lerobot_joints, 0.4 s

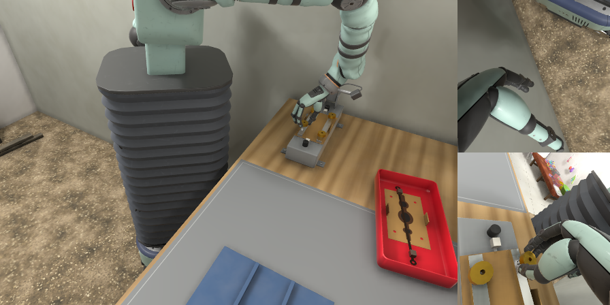R joints 94 36 -129 82 -60 77 10, 377 -190 854, -1 -1 -100, -100 0 1, 17, tips 13 25 104, 20 53 105, 6 55 105. L joints -29 10 0 51 0 -31 0, -102 384 500, -68 30 -67, -70 0 71, 81, tips 13 10 103, 18 -89 104, 3 -89 105. Torso joints 310. Base. Camera -2 -906 1366, 15 75 -64, 98 -17 3
{"right_j1.pos": 93.6, "right_j2.pos": 35.8, "right_j3.pos": -128.8, "right_j4.pos": 82.4, "right_j5.pos": -60.5, "right_j6.pos": 77.5, "right_j7.pos": 10.3, "right_grip.pos": 21, "right_thumb_x.pos": 12.7, "right_thumb_y.pos": 24.5, "right_thumb_z.pos": 103.9, "right_index_x.pos": 20.4, "right_index_y.pos": 53.5, "right_index_z.pos": 104.9, "right_middle_x.pos": 6.0, "right_middle_y.pos": 55.2, "right_middle_z.pos": 104.9, "left_j1.pos": -28.5, "left_j2.pos": 9.8, "left_j3.pos": 0.4, "left_j4.pos": 51.1, "left_j5.pos": 0.0, "left_j6.pos": -30.6, "left_j7.pos": -0.4, "left_grip.pos": 100, "left_thumb_x.pos": 12.7, "left_thumb_y.pos": 10.3, "left_thumb_z.pos": 103.3, "left_index_x.pos": 17.8, "left_index_y.pos": -89.0, "left_index_z.pos": 104.3, "left_middle_x.pos": 3.4, "left_middle_y.pos": -89.5, "left_middle_z.pos": 105.3, "t1.pos": 310.0, "forward.pos": 0.0, "left.pos": 0.0, "turn_left.pos": 0.0}

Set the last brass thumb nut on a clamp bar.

{"right_j1.pos": 93.4, "right_j2.pos": 36.0, "right_j3.pos": -128.3, "right_j4.pos": 82.4, "right_j5.pos": -61.1, "right_j6.pos": 77.6, "right_j7.pos": 10.1, "right_grip.pos": 3, "right_thumb_x.pos": 15.5, "right_thumb_y.pos": 41.5, "right_thumb_z.pos": 98.0, "right_index_x.pos": 18.8, "right_index_y.pos": 45.0, "right_index_z.pos": 102.2, "right_middle_x.pos": 5.4, "right_middle_y.pos": 45.4, "right_middle_z.pos": 101.1, "left_j1.pos": -28.7, "left_j2.pos": 9.8, "left_j3.pos": 0.4, "left_j4.pos": 51.3, "left_j5.pos": 0.1, "left_j6.pos": -30.7, "left_j7.pos": -0.4, "left_grip.pos": 100, "left_thumb_x.pos": 12.7, "left_thumb_y.pos": 10.3, "left_thumb_z.pos": 103.3, "left_index_x.pos": 17.8, "left_index_y.pos": -89.0, "left_index_z.pos": 104.3, "left_middle_x.pos": 3.4, "left_middle_y.pos": -89.5, "left_middle_z.pos": 105.3, "t1.pos": 309.5, "forward.pos": 0.1, "left.pos": 0.0, "turn_left.pos": 0.0}
